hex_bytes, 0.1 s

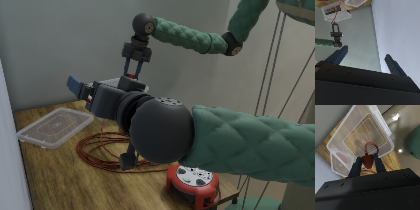R -96 402 1103, -25 97 0, 96 24 16, 36. L -99 217 500, -54 10 84, -78 -43 -45, 110. Camera 1326, 1 44 90, 100 -3 0

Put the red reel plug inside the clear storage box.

8D97D58337EA823751C5C800800800800800800000
